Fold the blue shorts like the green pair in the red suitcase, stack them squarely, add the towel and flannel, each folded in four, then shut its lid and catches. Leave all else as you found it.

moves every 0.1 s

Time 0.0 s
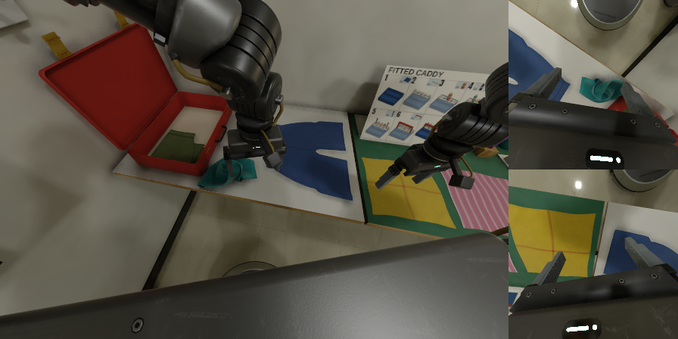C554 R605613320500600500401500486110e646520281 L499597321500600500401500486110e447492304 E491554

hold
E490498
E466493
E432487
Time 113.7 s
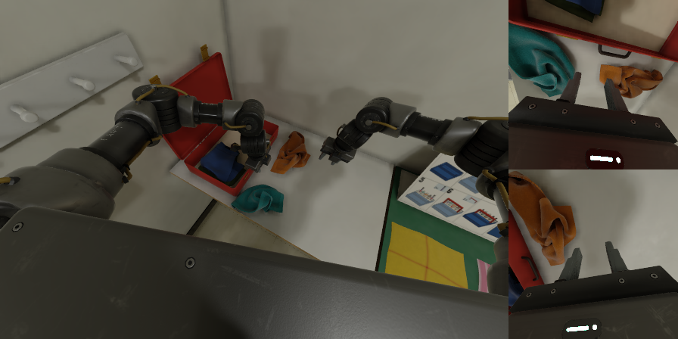C558 R576656362501598522588510454044e619569305 L509656353513596523548473583044e439576346 E510558

R478503517497505494500 L537505489494501503503e550478500
R485502512498503495500 L526505491496501502500e536484498
R492501506 L513502495498500501500e518490499
L504500497
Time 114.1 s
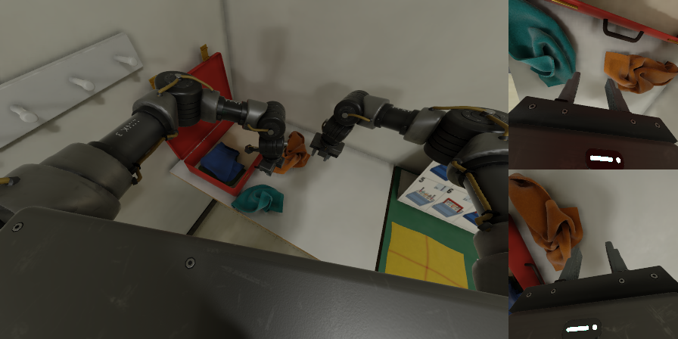C558 R571657366507598519587503450044e606569313 L518657351510598518549479584047e455569345 E510558

hold
hold
L500500500
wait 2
R501500499
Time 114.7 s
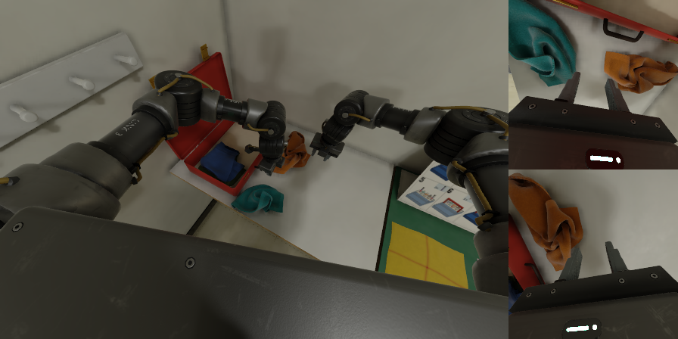C558 R571657366507598519587503450044e607569313 L518657350511598518549479584047e455569345 E510558

hold
hold
hold
B504500500
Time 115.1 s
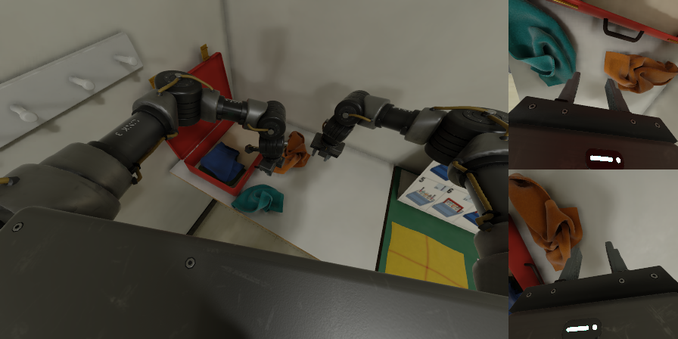C558 R571657366507598519587503450044e607569313 L518657350511598518549479584047e455569345 E510558

B516500500
B531500500
B540500501
B539500501
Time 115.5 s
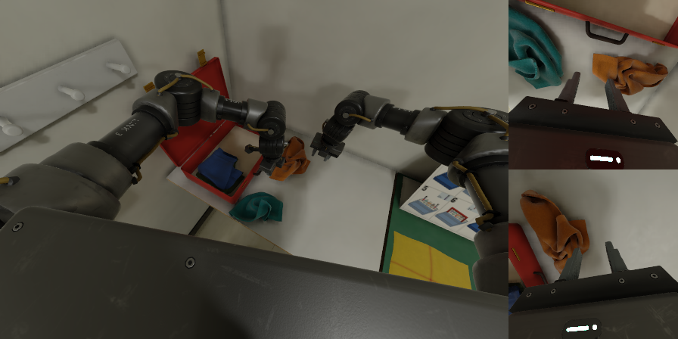C558 R571657366507598520587504450044e607569311 L518657350511598518549479584047e454569343 E510558

B528500501
hold
hold
hold
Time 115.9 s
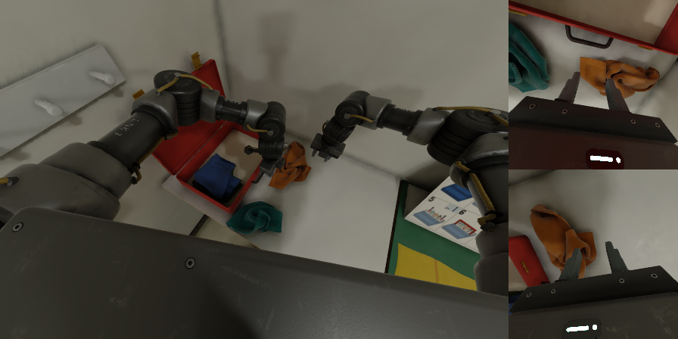C559 R570658361507598518587503450044e607568306 L517658346510598517549480585047e453568338 E510558

hold
hold
hold
hold
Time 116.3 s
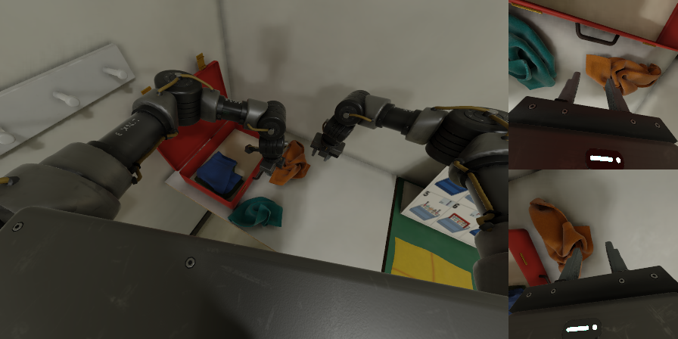C557 R571655367507598521587504450044e608569316 L519655352511598519550478584047e455569349 E510558

hold
hold
hold
R499496495 L499497495
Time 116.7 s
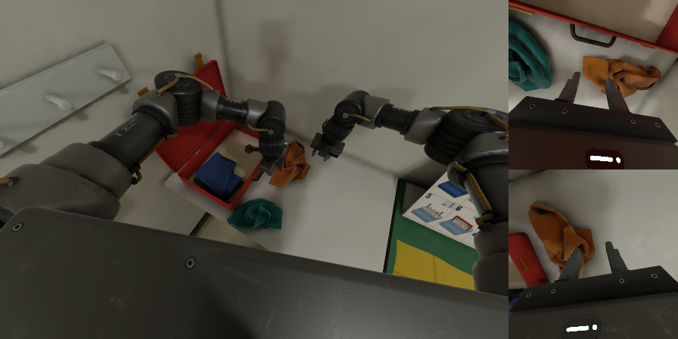C558 R571657366507598519587503450044e607569313 L518657351511598518549479584047e455569346 E510558

R500502499e500504500 L499503499e500504500
R500513502e500511500 L500513502e500511500
R500521502e500519500 L500521503e500519500
R500523500e500523500 L500523501e500522500
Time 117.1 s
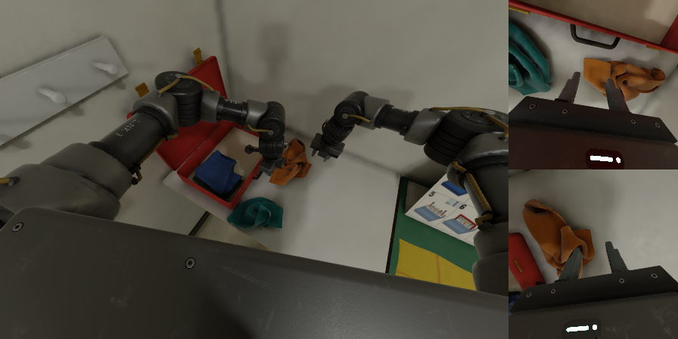C558 R571658366507598519587503450044e607568312 L518658350511598518550479584047e455568345 E510558

R500519499e500521500 L500519499e500521500
R500512499e500514500 L500512498e500514500
R500505500
hold
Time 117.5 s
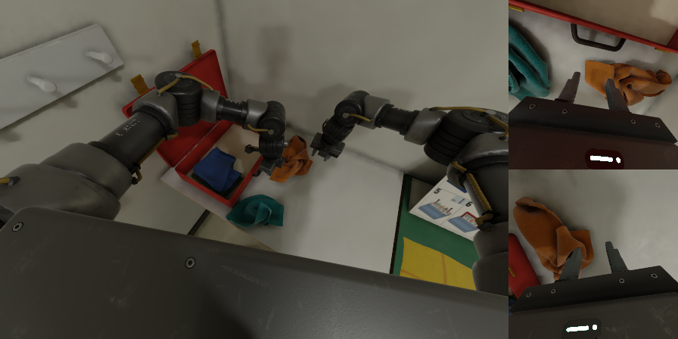C558 R571657366507598519587503450044e607569313 L518657351511598518549479584047e455569345 E510558

hold
hold
hold
R498504502 L501504501499500501500
R497510505499500501497 L502509502497500501497
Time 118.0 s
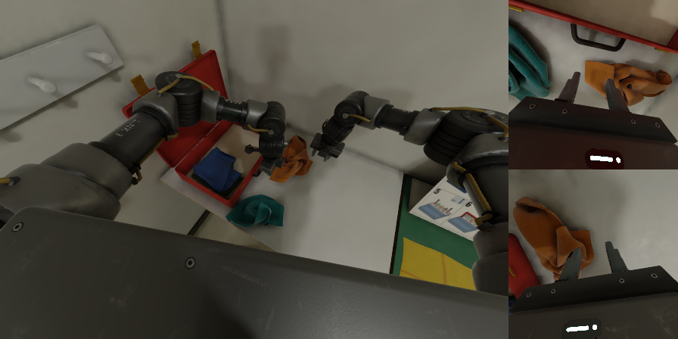C558 R571657366507598519587503450044e606570313 L518657351511598518550479584047e455569345 E510558

R496516507498500502500 L503515502496500502500
R495519509498500502500 L504519503495500503500
R495521509498500502500 L504522502494500504500
R495521508499501502497 L504522502494500503500
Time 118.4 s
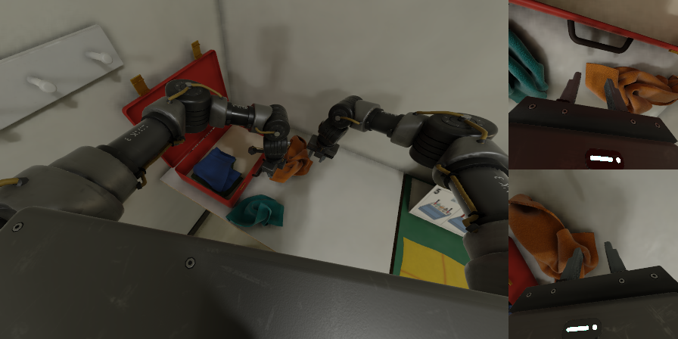C558 R569665370505599516587504450041e601574315 L520665352506599510550488586044e460574343 E510558

R496521506498501502500 L503521502495500503500
R496521506 L502522502496500503500
R496521505 L502522502
R497521504500500500500 L502522502
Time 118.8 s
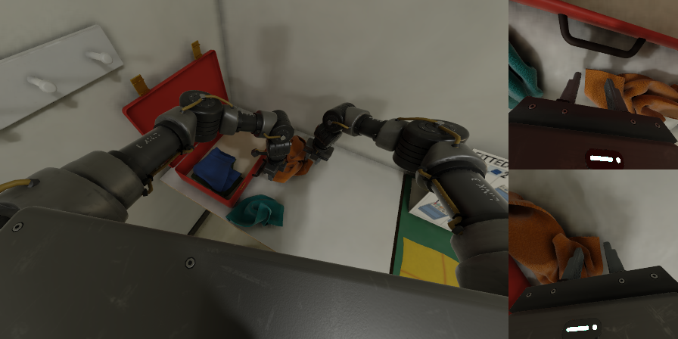C558 R568674372503599514586505449038e595579316 L521674352502600505551495586044e465579340 E510558

R498517503 L502518502500500500500
R499512502 L501513501
R500507501
L500503500500500500497
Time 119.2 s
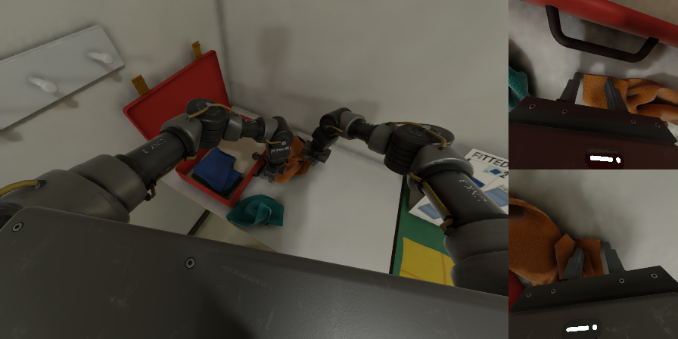C558 R567678374503599515586505450038e592582316 L522679353502600505551495586044e468582339 E510558

L500503501500500500509
hold
L500502501499500500490
hold
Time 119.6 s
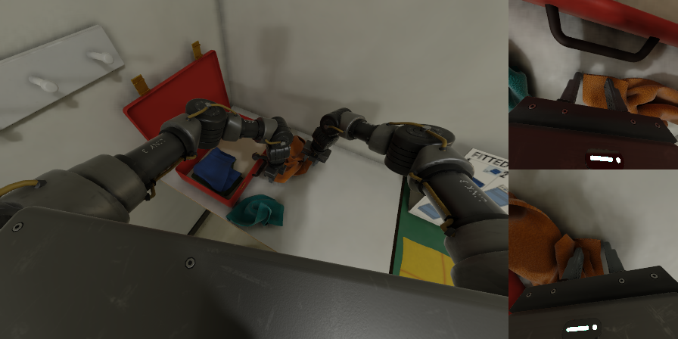C558 R567678374502599515586506450038e593582316 L522679354503600505551494586043e467582339 E510558

hold
R500501500 L500502501499500501505
R501495500
R501490500 L499502500
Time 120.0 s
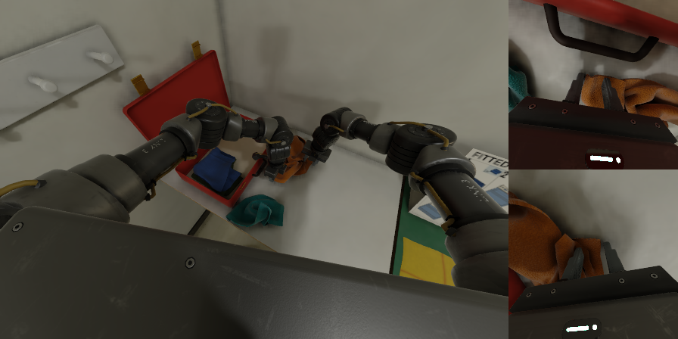C558 R567677373502599515586506450038e593581316 L522679353503600505551495586034e468582339 E510558

R503485500
R504486499
R506491498
R510496495
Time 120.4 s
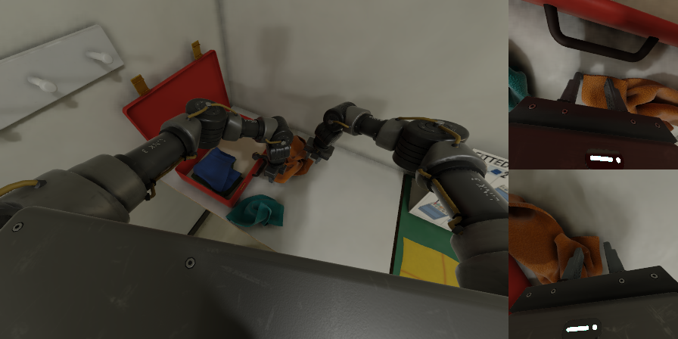C558 R569672373503599515586505450038e596578316 L522679353503600505551495586043e467582338 E510558

R514499493
R512504494
R506509497
R502514499
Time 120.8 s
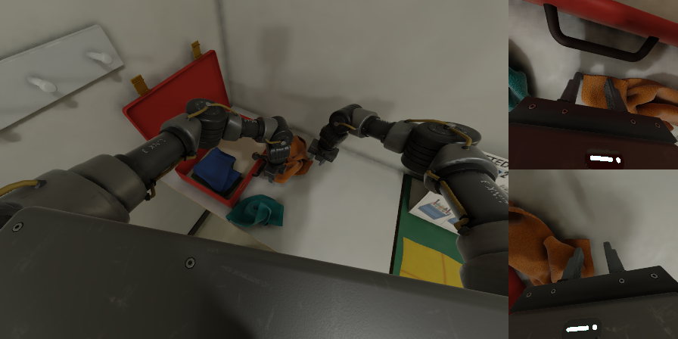C558 R573673370503599515586505450038e600579314 L522679353503600505551495586043e467582339 E510558

R499516501
R495512503
R491505505
R487501508
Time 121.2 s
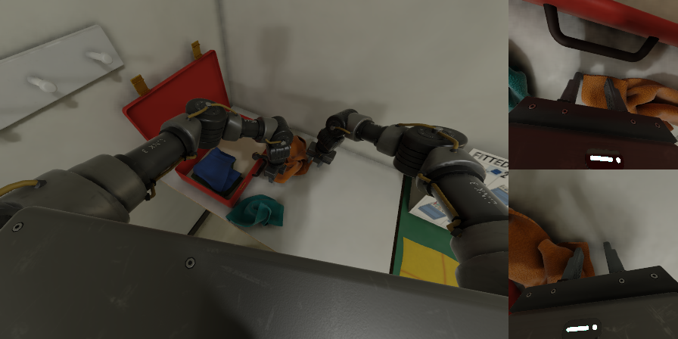C558 R572678371503599514586505449038e596581314 L522679353503600505551495586043e467582338 E510558

R486501508
R490503505
R497505502
hold
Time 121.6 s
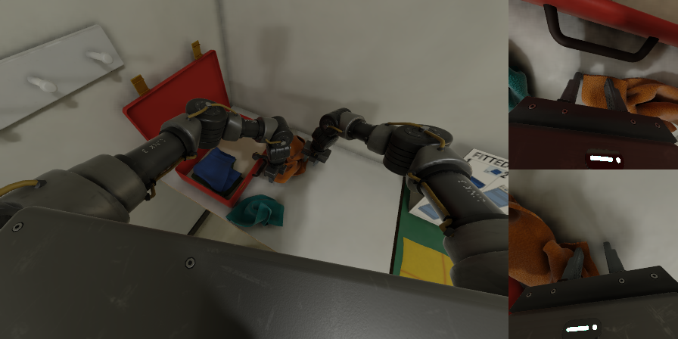C558 R568679373503599514586505450038e592582316 L522679353503600504551495586043e467582338 E510558

hold
hold
R502502499 L500502501500500500493
R505502498 L501502502500500500490
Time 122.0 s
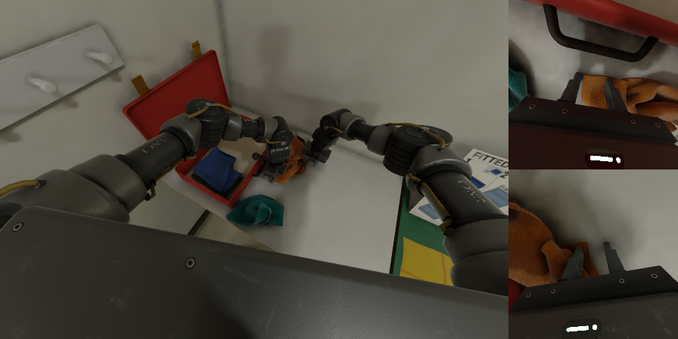C558 R568679373503599515586505450038e592583316 L522679353503600505551494586043e467582338 E510558

R509501497 L501502503500500501490
R511501495 L501501503499500501490
R512501494 L501502503499500501490
R513502494 L501502503500499500490
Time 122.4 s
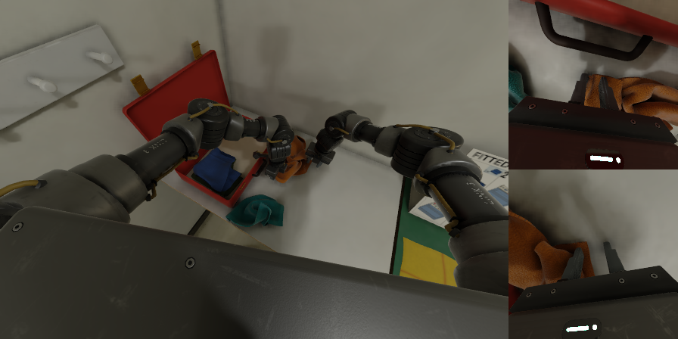C558 R572679371503599515586505450038e596582314 L523679355503600505551495586021e468582338 E510558

R513501495 L501502503500500500495
R514501494 L501502503500500500490
R513501494 L501502503
R514502494 L501502503499500501497
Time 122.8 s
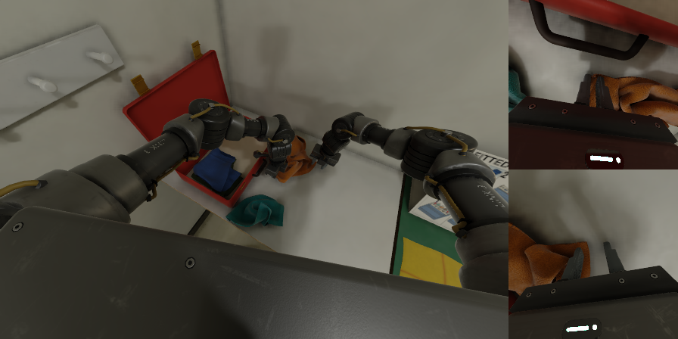C558 R577679369503599515586505450038e602582312 L523679356503600505551494586009e469582338 E510558

R513501495 L501502503
R513501495 L501502503
R512501495 L502502503
R512502495 L502502504
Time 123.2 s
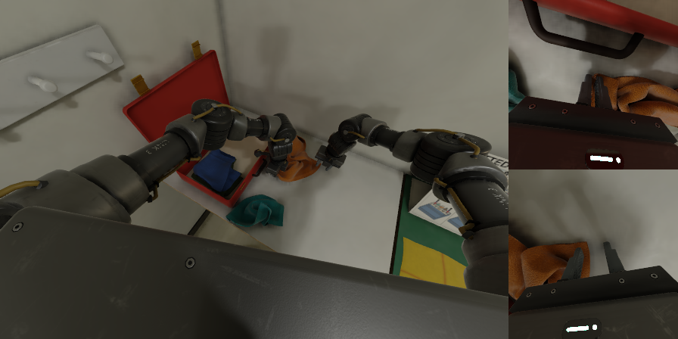C558 R583679367503599515586505450038e606582310 L524679357503600504551495586008e471582337 E510558

R510502496
R507501497
R504501499
hold
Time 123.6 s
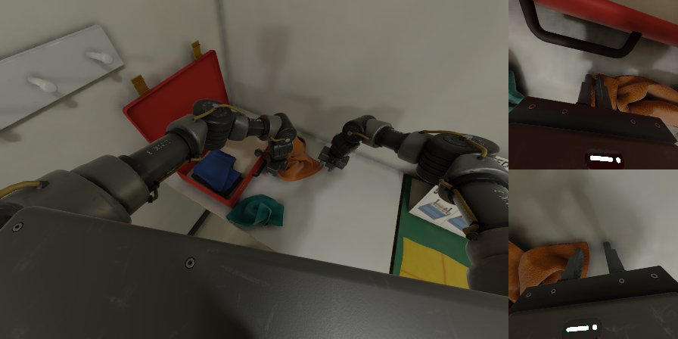C558 R585679366503599515586505450038e609582309 L524679357502600504551495586008e472582337 E510558

hold
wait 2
R500497501
R500492501500500500505
R500488502
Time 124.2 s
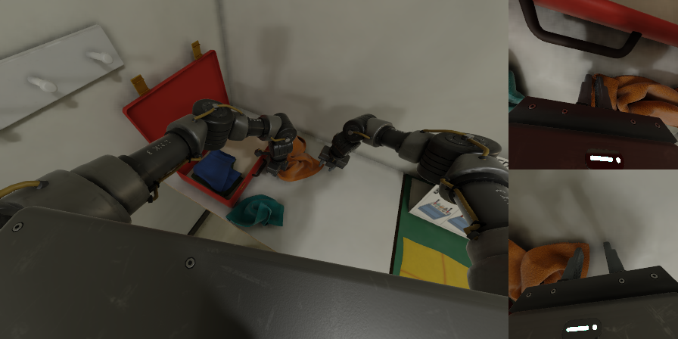C558 R585677366503599515586505450040e609581309 L524679357502600504551495586008e472582337 E510558

R498488503
R493492505
R489497508
R487500508
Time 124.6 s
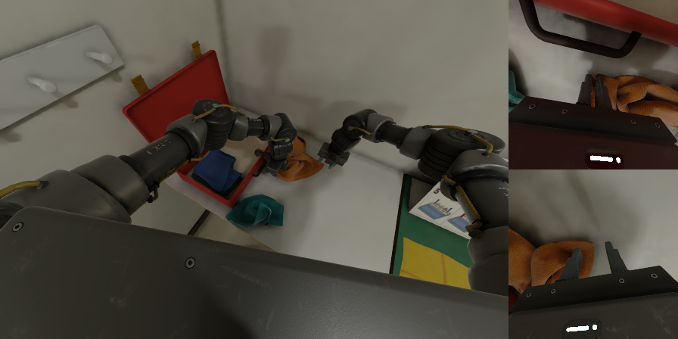C558 R583674368503599515586505449043e608579310 L524679357502600504551495586008e472582337 E510558

R488502508
R493506505
R498511502
R500513500
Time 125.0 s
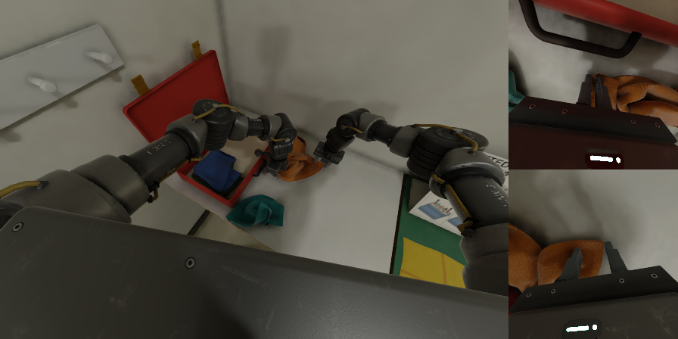C558 R580676369503599514586505450043e604580312 L524679357503600504551495586008e472582337 E510558

R500511500
hold
R500503500
hold
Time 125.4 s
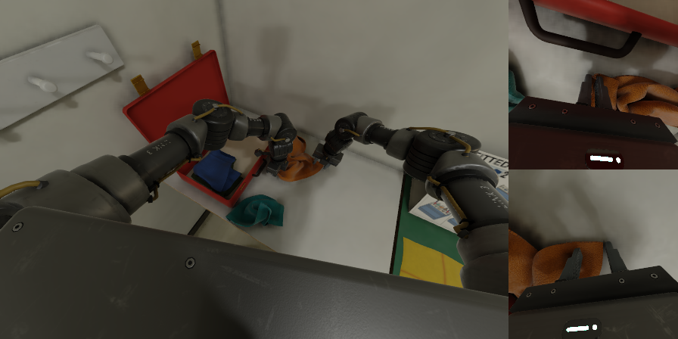C558 R580679370503599515586505450043e603582312 L524679357503600504551495586008e472582337 E510558

hold
hold
R499501501500500500492
R498501502500500500490
R497501502499500500490
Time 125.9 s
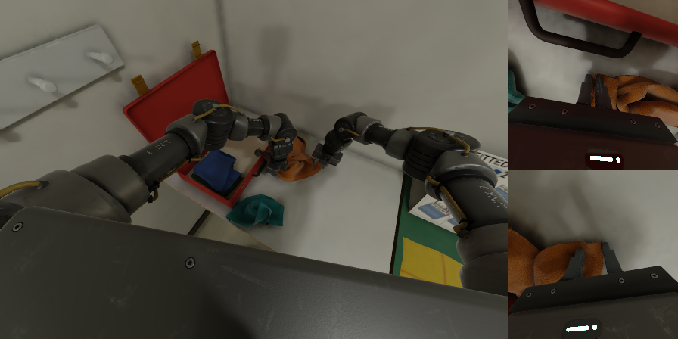C558 R579679370502599515586505450033e602582312 L524679357503600504551495586008e472582337 E510558

R498501502499500500490
R497501502
R497501502500500500494
R497501502
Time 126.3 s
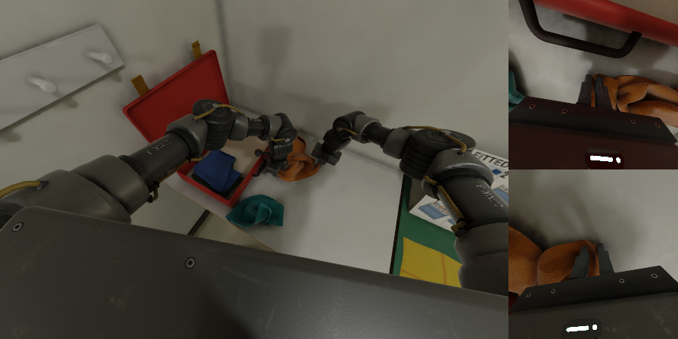C558 R578679370502599514586505450017e601582313 L524679357503600504551495586008e472582337 E510558

R497501502500500500494
R497501502
R497501502500500499496
R497501502
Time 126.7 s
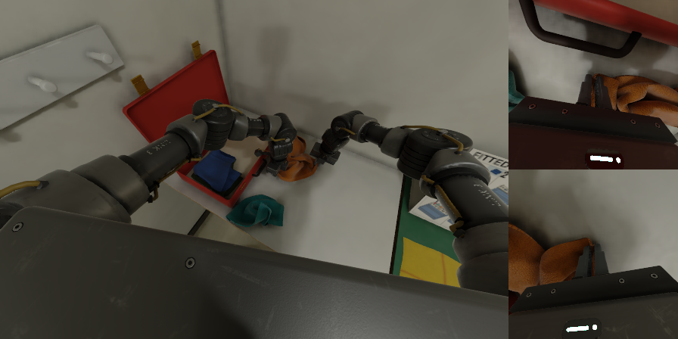C558 R576679371503599514586505450007e600582313 L524679357503600504551495586008e472582337 E510558

R497501502500500500500
R498501503
R497501503
hold
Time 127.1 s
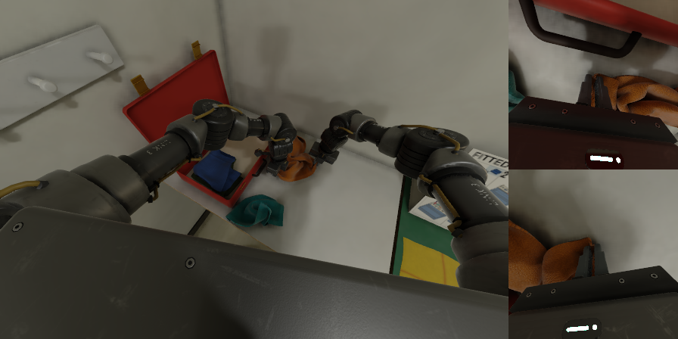C558 R575679372503599514586505450006e598582314 L524679357502600504551495586008e472582337 E510558

hold
hold
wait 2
R501494499501504500500 L500495500501499499500
R503487496502508501500e514491499 L501487499503498498500
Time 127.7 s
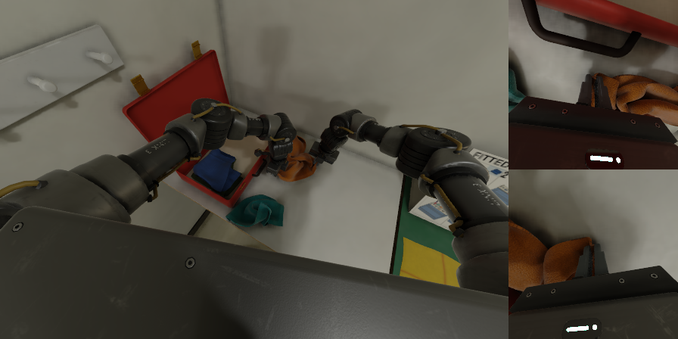C558 R575677371503599515584506447006e599582313 L524678357503600505550494586007e471581337 E510558

R505478493503513501500 L503477498504497497495
R506472490503516502500 L504471496505497497500
R506469488503517502500 L505468496505496497500e490479509
R507470487503517502500 L505470495505496497500e493482507
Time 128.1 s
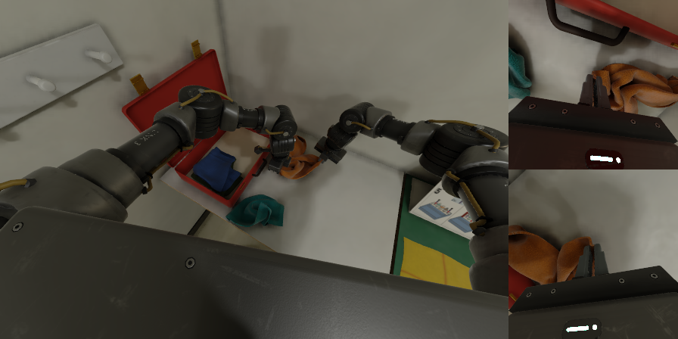C558 R578666367504598519571510430006e608576310 L526666356507599512545486588004e466575341 E510558

R507473487504517502500 L505472496505497497500e493484506
R508476486505517503500 L505475496505497496500
R508477485506517503500 L505477497506497496500
R510477484507517504500 L506478496506497497500
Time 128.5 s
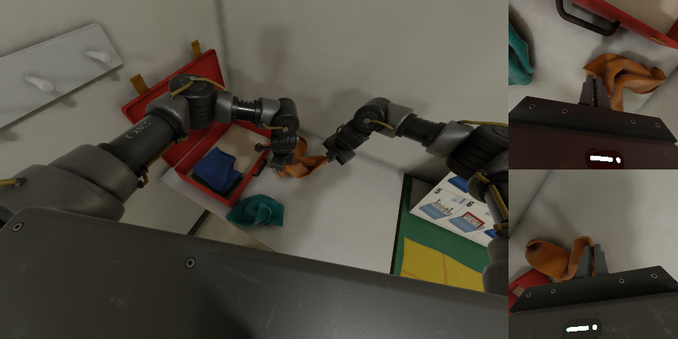C558 R581655361506597525552519416006e618573305 L528656354512597520541477588004e463569343 E510558

R510479482507516504500e524489484 L506478495506497497500e504483501
R511480481507516504500e522483486 L506479495506497497500e504477501
R511480480506516504500e519477488 L506479495507497496500e505478501
R511480480506516504500e518478488 L506480496506497496500e506478499
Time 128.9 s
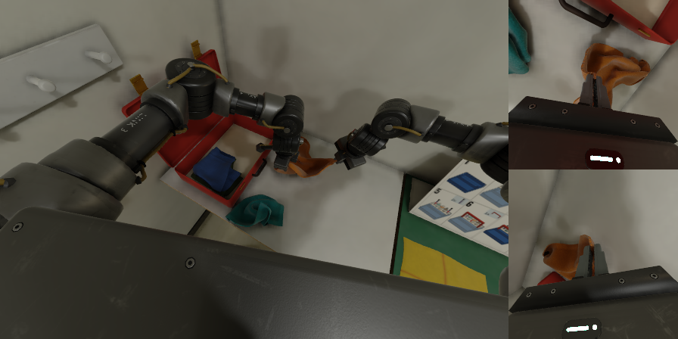C558 R585647354507594533530530409006e627566299 L530647352515594529536467587004e464562344 E510558

R511478479506517504500e516476488 L506479496506497497500e508475500
R511478479507516503500e513477489 L506478496506497497500e509476498
R511477479507515504500e513475488 L507477495507497497500e511475497
R510476479508515505500e513475487 L506476496507497497500e512473496
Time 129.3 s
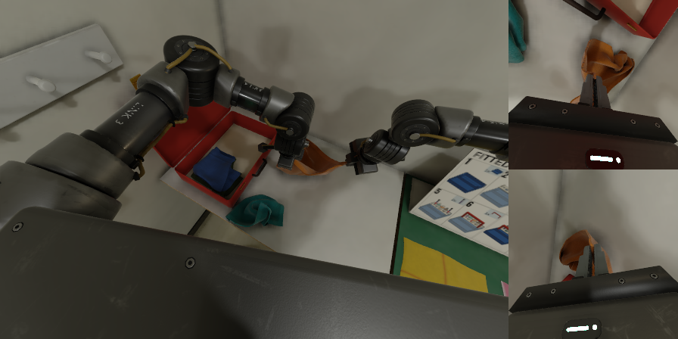C558 R590638345510591541508540409006e634557294 L533638350518591538531458586004e468552343 E510558

R509474480508515505500e512472486 L507474496508498498500e515473493
R510474479509514505500e511473486 L506473496508498498500e517470491
R510473479509513505500e509471486 L507473496508498498500e518470489
R510475478508513505500e507474488 L506475496507498498500e515473488
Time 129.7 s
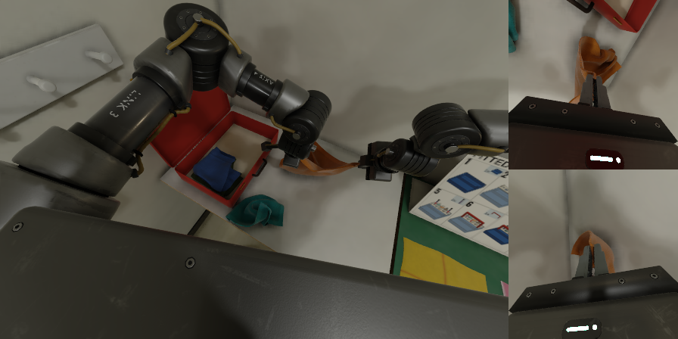C558 R594627337513586550488551415006e639546288 L536628349519586548527449581004e474540340 E510558

R508476484507511504500e503473492 L506476497506499499500e513475489
R505484488505508503500e500478496 L503484498505499499500e512482490
R502492494e498486499 L501492499
R500497499
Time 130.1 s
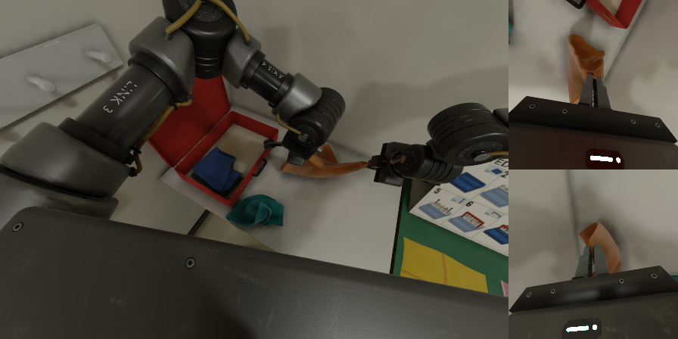C558 R596622332515583554478556420006e639537285 L537622348519583553526444579004e478533336 E510558

R500500501500500500500
R500500501
hold
hold
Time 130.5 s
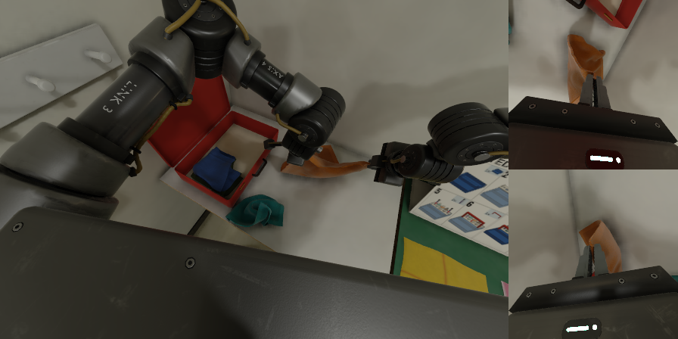C558 R596622332515583554478556420006e639537285 L537622348519583552526444579004e478532336 E510558

hold
hold
hold
hold
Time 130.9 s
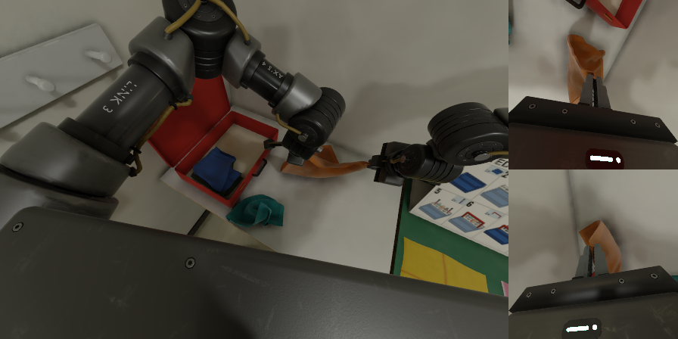C558 R596622332515583554478556420006e639537285 L537622348520583552526444579004e478533336 E510558

hold
hold
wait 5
R499500501 L499499501
R498500502 L499499502 B500500498
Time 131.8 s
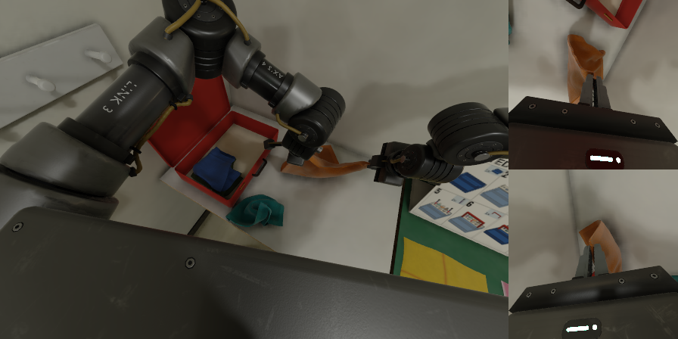C558 R596622332515583554478556420006e639537285 L537622348519583552526444579004e478532336 E510558

R498499503 L498500503500499500500 B498500496
R498499505 L498500504 B497500494
R498499506500499500500 L497499504 B496500492
R497500508 L496499506501499500500 B495500489
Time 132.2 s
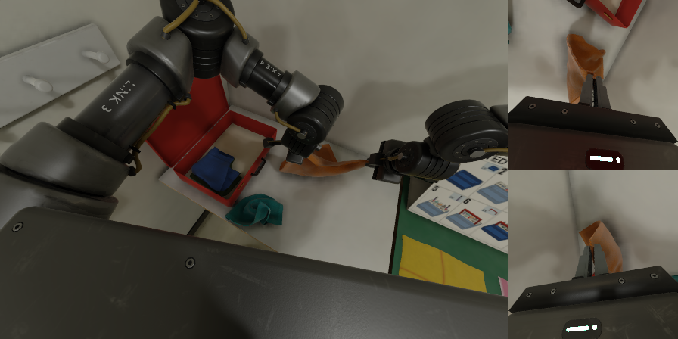C558 R595622334514583554478556420006e638537286 L536622350519583552525444579004e477533337 E510558

R496500511500499500500 L495500508501498500500 B493500487
R494500513501498500500 L494500510 B493500486
R492499516501497500500 L491499511500498499500 B492500485
R490499518500497500500 L489499512500497499500 B491500483
